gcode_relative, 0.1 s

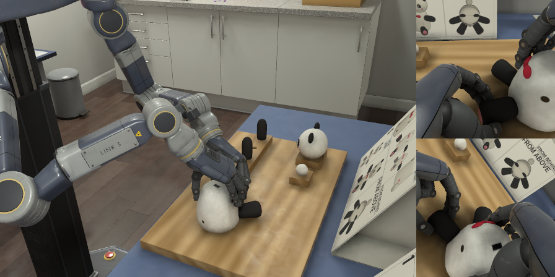R 532 -52 98, -8 2 -100, 89 46 -6, 77, tips 13 5 124, 22 97 125, 4 97 125, -12 91 122, -28 92 108. L 520 32 50, 13 -60 -79, -98 -20 -1, 30, tips 16 -23 124, 24 -68 125, 7 -68 125, -10 -42 56, -22 -42 51. Base. Camera 861 -715 654, -40 78 -48, 90 44 -4

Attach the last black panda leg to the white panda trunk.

T1 G91 G1 X0.0 Y0.0 Z0.0 A0.0 B0.0 C0.0 S62.1
T2 G91 G1 X0.0 Y0.0 Z0.0 A0.0 B0.0 C0.0 S15.5
T2 M100 (thumb) -1.1 17.1 5.6
T2 M100 (index) 0.5 -8.6 1.9
T2 M100 (middle) 0.9 -8.0 3.0
